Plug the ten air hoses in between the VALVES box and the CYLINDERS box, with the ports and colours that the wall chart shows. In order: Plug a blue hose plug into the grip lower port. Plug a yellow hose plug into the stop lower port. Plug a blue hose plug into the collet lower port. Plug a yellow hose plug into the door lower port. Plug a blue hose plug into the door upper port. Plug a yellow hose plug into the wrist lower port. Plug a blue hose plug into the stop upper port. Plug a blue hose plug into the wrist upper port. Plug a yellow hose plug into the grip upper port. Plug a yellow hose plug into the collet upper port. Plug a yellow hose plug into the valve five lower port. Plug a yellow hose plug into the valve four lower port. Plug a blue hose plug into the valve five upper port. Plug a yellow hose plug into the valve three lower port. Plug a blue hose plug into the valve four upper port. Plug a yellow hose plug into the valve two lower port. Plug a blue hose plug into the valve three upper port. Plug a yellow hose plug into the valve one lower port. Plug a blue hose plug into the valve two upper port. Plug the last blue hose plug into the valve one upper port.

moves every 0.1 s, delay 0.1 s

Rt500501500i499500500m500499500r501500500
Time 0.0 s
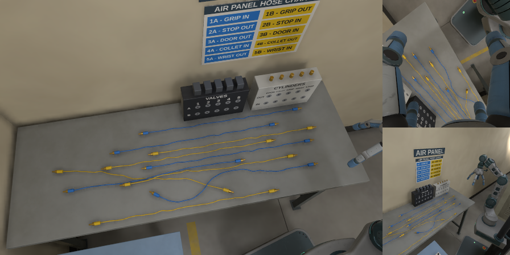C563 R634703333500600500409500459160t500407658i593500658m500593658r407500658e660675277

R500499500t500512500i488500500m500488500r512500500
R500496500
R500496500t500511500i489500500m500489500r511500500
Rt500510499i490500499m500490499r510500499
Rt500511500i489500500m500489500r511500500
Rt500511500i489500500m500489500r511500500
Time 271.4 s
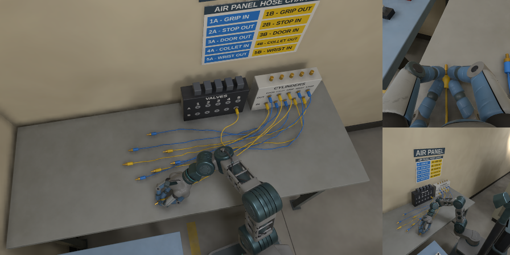C563 R465796320435568467512552585015t500484657i516500658m500518658r482500658e549724298

R525490526500516500500r515500493
R533491535500520500500m500485492
R538492540500524500500m500484492
R541493542500526500500r516500492
R541495543500528500500m500483492
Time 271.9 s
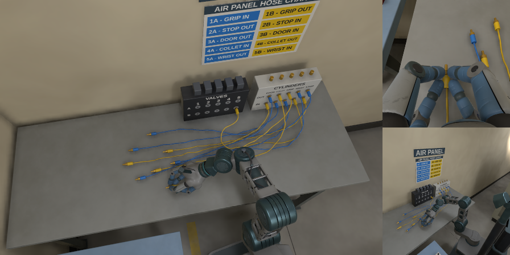C563 R481791337427568492540552575015t500484657i516500658m500518658r482500658e560722289

R540496544500529500500r517500492
R539496544500529499500m500483491
R539496544500530499500m500482491r518500491
R538497543500530499500
R537497544501530499500
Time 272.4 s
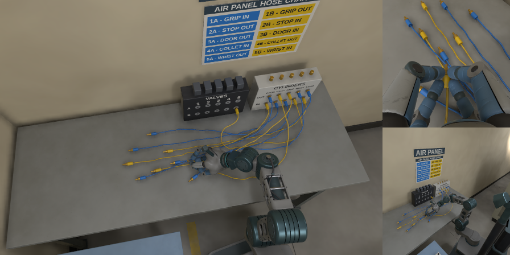C563 R503789361433568530573552544015t500484657i516500658m500518658r482500658e563723279

R537498545501530499500m500481490r519500490
R536498545501530500500
R536498546500530500500
R535499548500529499500m500480490r520500490
R534499549501527499500m500480489
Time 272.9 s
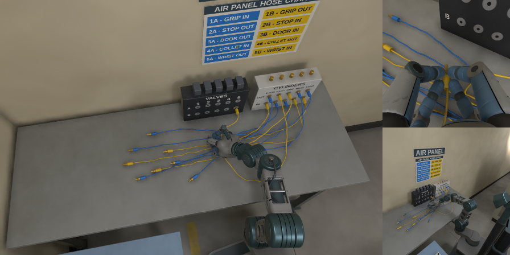C563 R524788386459569560585552499015t500484657i516500658m500518658r482500658e560723281

R531499546501525499500r520500489
R525499541501521499500m500479489
R516500534501516500500r521500489
R508501526501511500500
R502501516501507499500m500478488
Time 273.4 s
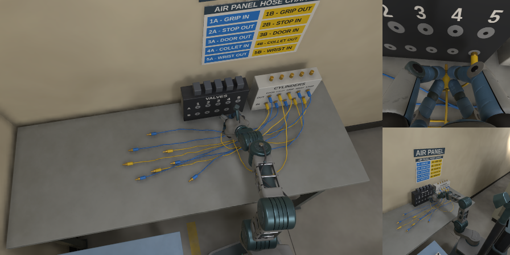C563 R538788408484569571579552468015t500484657i516500658m500518658r482500658e556723294

Rr521500488
Rr522500488
R499500500500500500500
Rm500477487
hold
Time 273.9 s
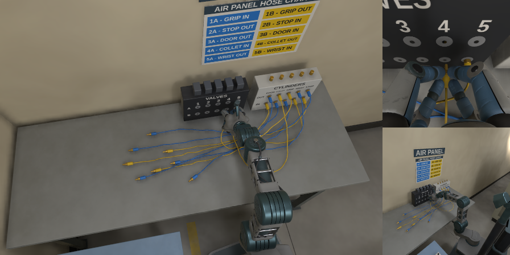C563 R538788411488568572578552464015t500484657i516500658m500518658r483500658e555723295

Rr523500487
Rm500476486
R499500502
R497501503500501500500
R497501504m500476486r524500486
R498500504m500475486
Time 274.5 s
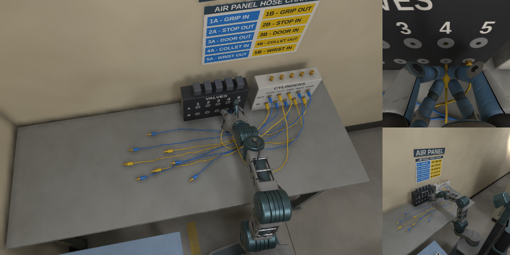C563 R537788412488568572578551464011t500484657i516500658m500514656r485500657e555724296

R500500504
R500500505m500479488
R499500505m500480488
R499498506
R498498507m500481489
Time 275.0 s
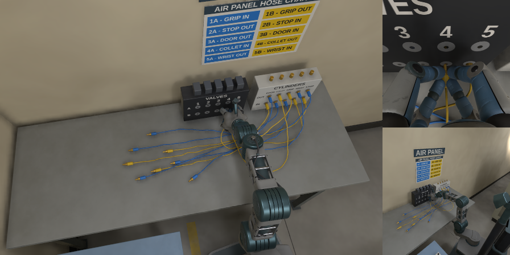C563 R537788414488569571578551463008t500484657i516500658m500511655r487500656e555724298

R499500505m500486492r517500490
Rm500502501r501500500
Rm500507503r495500502
Rm500508503r494500502
hold
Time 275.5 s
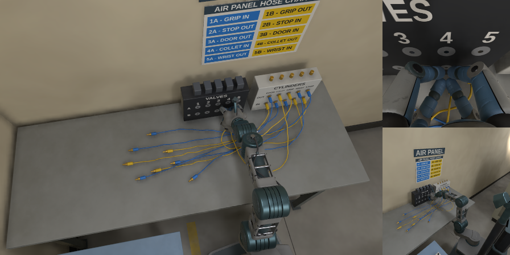C563 R537788415488568572578551464010t500484657i516500658m500513656r486500656e554724299

R500499500
R500499501
R499498502
R499499503r501500500
Rt500493500i506500499m500506500r494500500
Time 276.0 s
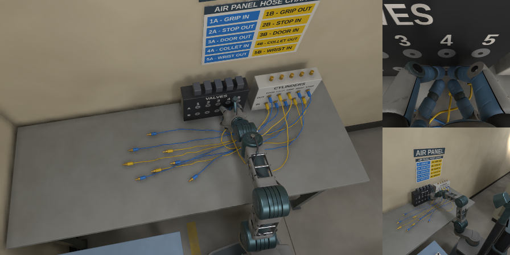C563 R537788416488568572578551464013t500484657i516500658m500516657r483500657e554724300

R500500501t500488500i511500499m500511500r489500500
hold
R500500501t500494500i507500500
Rt500496501
Rt500496501i503500501
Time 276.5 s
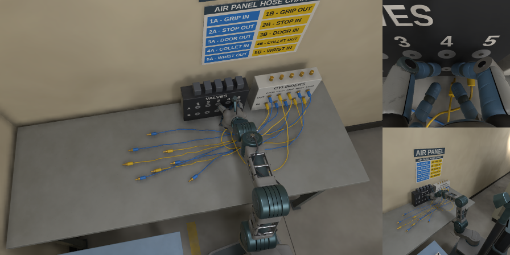C563 R537788416488569572578551464033t500475656i526500657m500527657r473500657e554724300

Ri504500501
Rt500495502
Rt500495502
Ri504500502m500500501
Rt500494502i504500502
Ri505500502
R500497500t500494503
R501493496
R502485489498500500500t500494502
R504476480493500499500i500500501
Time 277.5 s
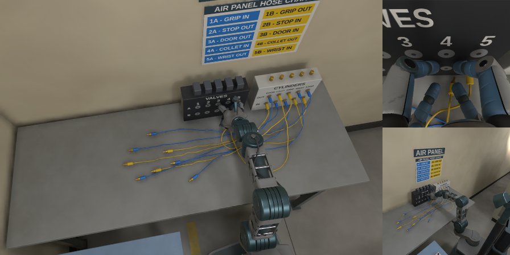C563 R537785413488569571578551463039t500469659i530500658m500527658r473500657e555724297

R505472477494500499500t500502499i498500500
R504476479499500500500t500504499i497500499
R504480477505500501500t500505499
R505479471509499502500t500503499
R505480470510499502500t500504498i495500498m500496498r502500499
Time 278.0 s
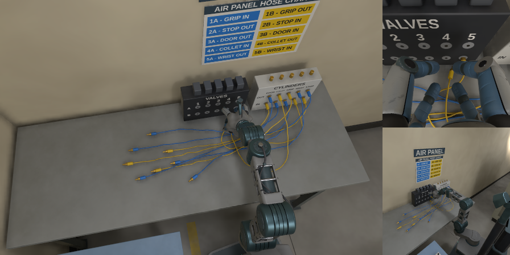C563 R540772400487567573578553465036t500472658i528500658m500527658r473500657e557722281

R504485476507499501500t500507497i489500496m500489496r509500497
R502492485503499500500t500503499i496500498m500496498r503500499
R501497494501500500500t500507498i490500496m500490496r510500496
Rt500497502i505500502m500505502r497500502
hold
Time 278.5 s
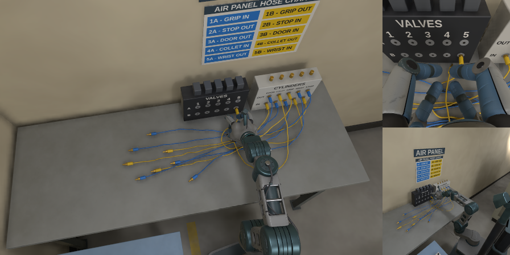C563 R541768393486561578577556470020t500479656i519500654m500518654r480500654e557724271

hold
R500508501499501500500t500503500i498500501m500499501r502500501
R500517502499502500500i497500501
R500527504498503500500i496500500
R500533506497505499500t500504499i495500498m500495498r505500498
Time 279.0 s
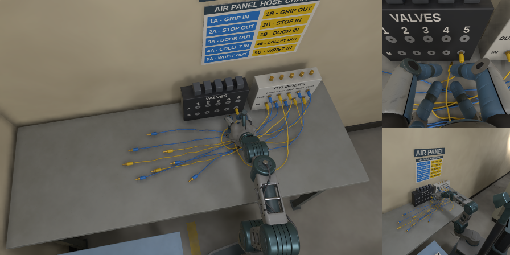C563 R541774394488563577576555467024t500479657i522500657m500522657r479500657e556723273

R499537507496506499500t500511495i484500492m500484492r516500492
R498537507496505500500t500503499i494500498m500495498r505500498
R500532505497504500500t500507497i488500495m500489495r512500495
R500526503498504500500t500494504i508500505m500508505r491500505
R499518501t500494503i508500504r492500504
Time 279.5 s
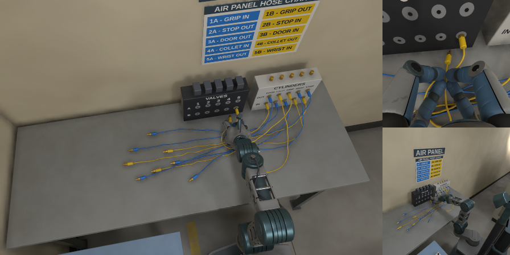C563 R541792397495568573573552457008t500486655i512500654m500513653r488500653e553722283

R500513500m500508504
R500509500
R500507500
R500504500499500500500
hold
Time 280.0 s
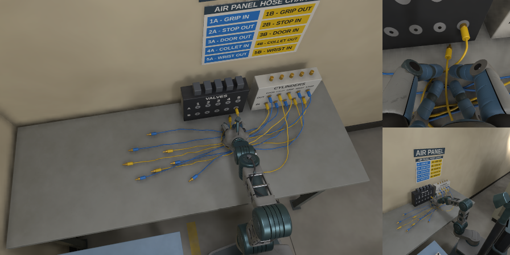C563 R540797397495568573573552456022t500479658i520500657m500520657r480500657e553722285

hold
hold
R500500500500500499500t500506500i495500500m500495500r504500500
hold
Rt500506500m500495500r504500500
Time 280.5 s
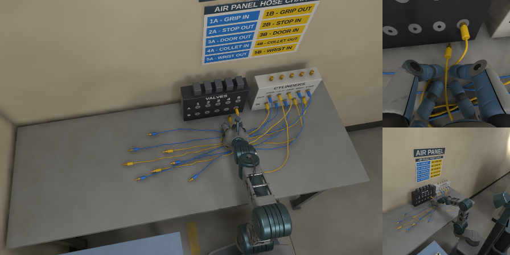C563 R540797397496568573574551456015t500483658i517500657m500518658r482500657e553723285

Rt500504500i496500500m500495500r505500500
Rt500503498i496500498m500496498r504500498
Rt500501500i498500500m500498500r503500500
hold
Rm500499500
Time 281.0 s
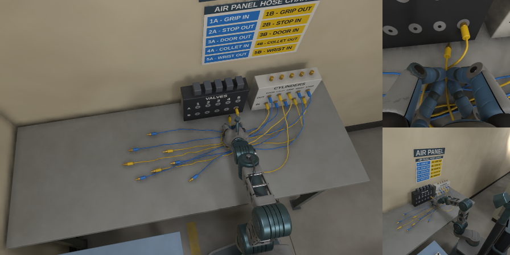C563 R540797397496568573574551456008t500487657i513500657m500514658r485500658e553723285

Rm500498500r503500500
R500499500
R500496500m500497499
R500491499r503500499
R500481495501499500500
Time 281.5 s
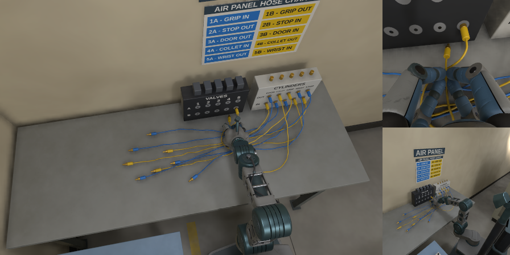C563 R540795397496568573574551456008t500487658i513500657m500514658r486500658e553722284

R500471490501497500500
R500464480500495500500r504500498
R500463475499493500500m500497498e504503466
R500476482499495500500
R499491494m500497498
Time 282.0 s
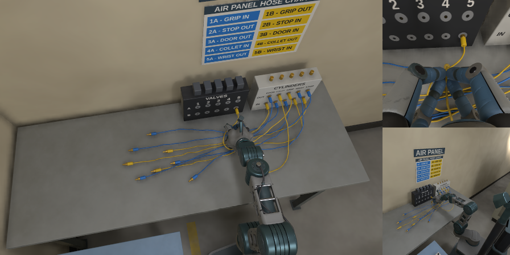C563 R540779388490568573577552462008t500487658i513500657m500514658r486500658e555723270

R500500500500499500500
R500500500m500496498
Rr504500498
hold
hold
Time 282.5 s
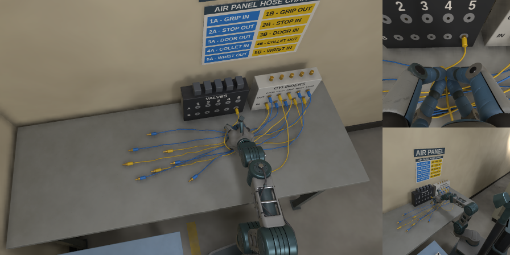C563 R540779388489568573577552463008t500487658i513500657m500514658r487500658e555723270

hold
R500489498500498500500r504500498
R500479495500496500500
R498474486500492500500
R495478476500487500500m500496498
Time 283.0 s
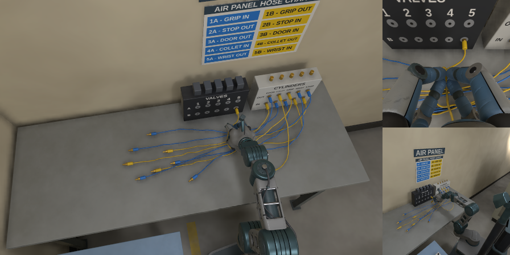C563 R539772385485568572579552468008t500487658i513500657m500513658r487500658e556724267

R491485465500484500500
R488494458499482500500
R484500454499481500500
R482504453499480500500r504500498
R480507452499480501500m500495498
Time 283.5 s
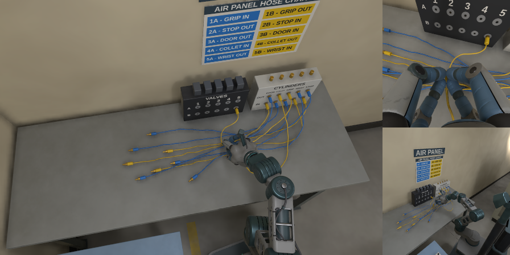C563 R532769363464568564586551495008t500487658i513500657m500513658r487500658e560732253

R479508452499479501500
R479510454499479500500
R479513456498480500500
R480516460498480500500
R482517465499479500500
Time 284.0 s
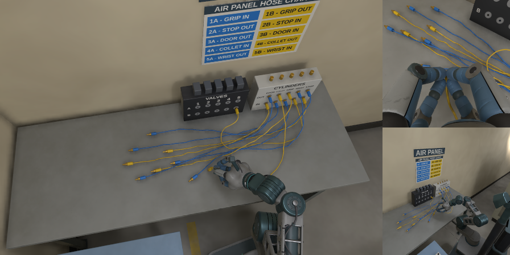C563 R521775339444568547583551525007t500487658i513500657m500513658r487500657e566741245

R485518471499479500500
R489518477499480501500
R495515486499484501500
R500511493499488500500e515489514
R501510496499489500500e538487517
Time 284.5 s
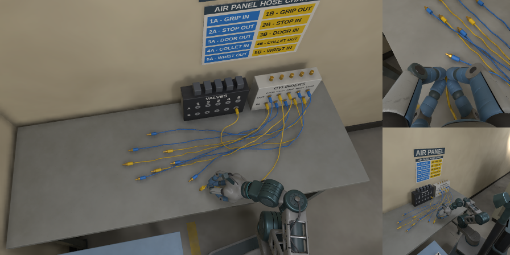C563 R516783329432568527571551549007t500487658i513500657m500513658r487500657e573738248

R503511497499489500500e559485523
R506514498500488500500e559482530
R509517498500487500500e539481531
R512520498500487500500e522482530
R513520499500489500500e515485527
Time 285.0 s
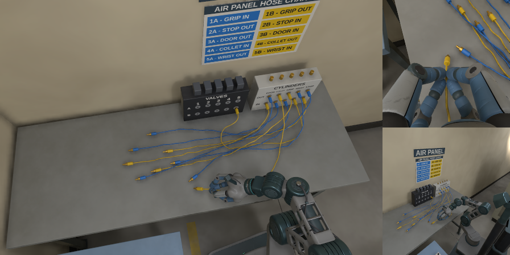C563 R519791327428569510558551563007t500487658i513500657m500513658r487500657e596728263

R514519500500493500500m500495497e519488523
R513518500e522491518
R511516500e518494512
R508513500t500494500i506500500m500501498r498500498e512496509
Rt500488500i512500500m500510498r489500498e508498505
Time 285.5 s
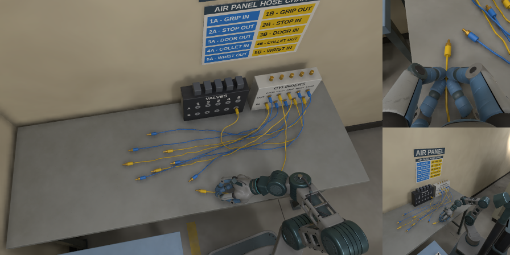C563 R525800327427569506554551567009t500486658i514500657m500514657r487500657e605724272

R502501500m500512498r487500498
Rm500512499r487500499
Rm500506501r494500501
Rm500504502r496500502
R500501500500500500500m500503503r497500503
Rm500504503r496500503
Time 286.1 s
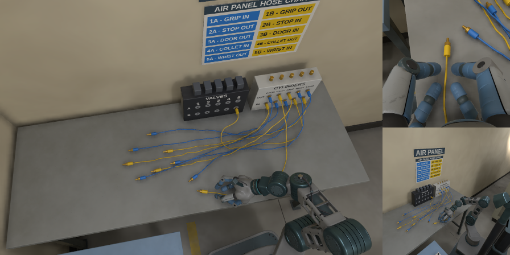C563 R526800327427568506554551567030t500475658i525500657m500524656r476500655e606724273

Rm500504503r496500504e503499503
R499501500m500505503r495500504
hold
R499500500m500505503r494500503e504499503
R500498500m500505502e505498503
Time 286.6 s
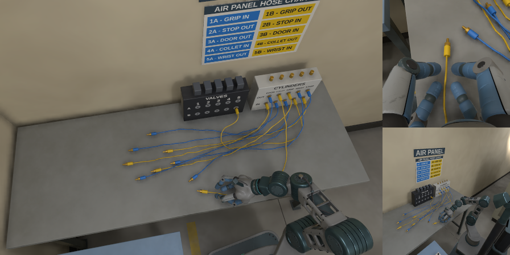C563 R526800327427568506554551567031t500475658i525500657m500525657r476500658e608724273

R500491500m500505502r494500502e506499499
R497484500r495500501e506500497
R484479501m500499499r501500499e502500502
R470479502m500497498r503500498
R462485503r504500498
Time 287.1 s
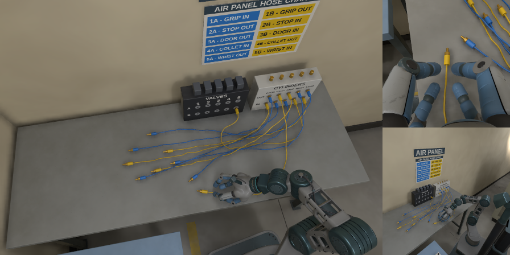C563 R519792327428569506554551567034t500475658i525500657m500527658r472500659e609723275

R464491503m500498499
R478496502
R492498500
hold
hold
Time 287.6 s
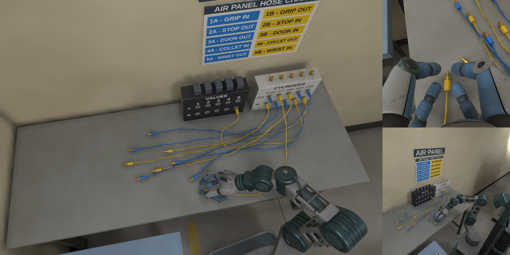C563 R509789328427569506554551567032t500475658i525500657m500526657r474500658e605723279

hold
R499508502500503501500
R497516503500505501500
R498520502
R500520500
R500516500
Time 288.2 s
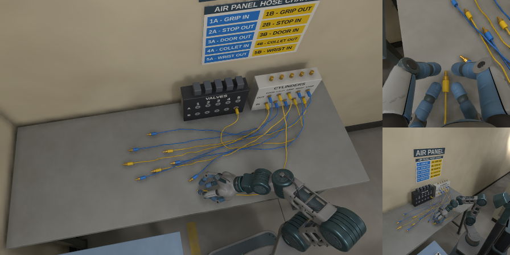C563 R509796329427568509556552564032t500475658i525500657m500526657r474500658e603723281

R500511500t500506500i495500500m500495500r505500500
R500506500
R500504500t500506500i495500500m500495500r505500500e502499504
R500504500t500506500i495500500m500495500r505500500e503499505
R501504500t500506500i495500500m500501500r505500500
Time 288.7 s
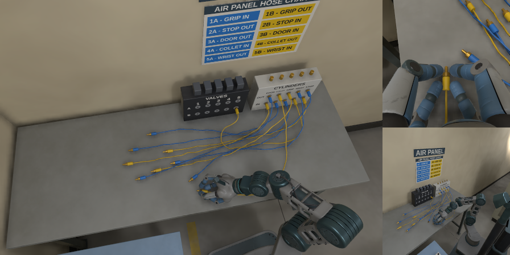C563 R508800329427568509556552564021t500481658i520500657m500521657r479500657e603723283

R500504500t500506499i495500500r499500500
Rt500506499i495500500m500502500
Rt500506500i495500500
Ri495500500
Rt500505500i495500500
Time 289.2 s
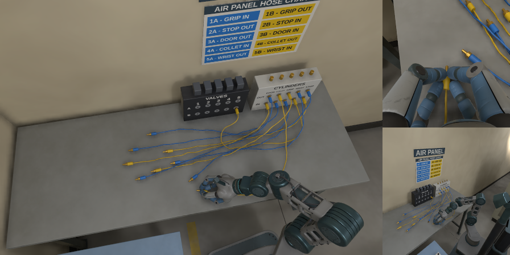C563 R508800329427567509556552564011t500490658i514500658m500520657r480500657e603723283

Rt500495500i502500500m500495501r504500501
Rt500493499i503500499m500494501r505500501
Rm500494501r505500501
Rm500494500r506500500
Rt500499500m500493499r506500499
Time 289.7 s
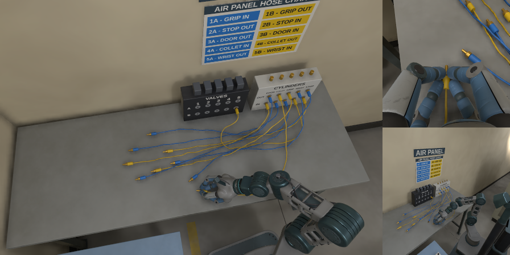C563 R509800329427568509556552564015t500484657i516500658m500519659r481500659e603723283

Rm500493498
Rr507500497
Rm500492497
R499504500m500492496r508500496
Rm500491496
Rr509500496
Rm500490495r509500495
Rr510500495
Rm500489495
Rm500489495r511500495
Rm500489494
Rm500488494
Rr512500494
R500501500m500487494
R500498500r513500494
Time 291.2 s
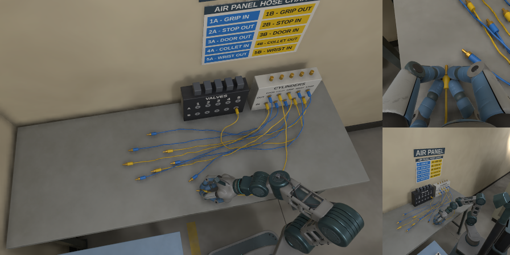C563 R509800329427568509556552564015t500484657i516500657m500518658r482500658e603723283

R500495500m500486494
R499490500m500486493
R501488503500502500500m500485493r514500493
R504487509500505500500
R508488519500509500500r515500493
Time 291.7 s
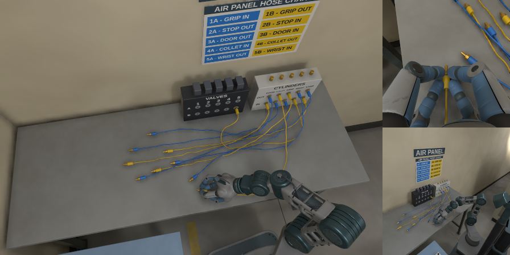C563 R509796330427568511558552563015t500484657i516500657m500518658r482500658e605723281

R513488530500514500500m500484492
R517490541500518500500r516500492
R520491548500522500500m500483492
R521493551500524500500m500483491r517500492
R521494552501525500500
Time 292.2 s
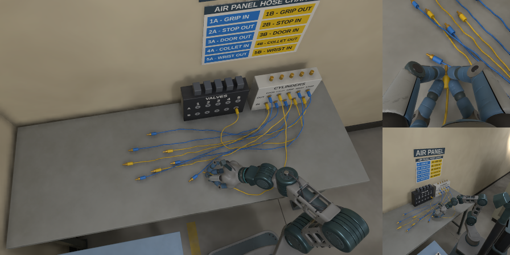C563 R517791350434568532574552542015t500484657i516500657m500518658r482500658e605723279

R520495553501526500500m500482491r517500491
R519495553500527500500r518500491
R519496554500527500500
R519497554501527500500m500481490
R518498554501526499500r519500490
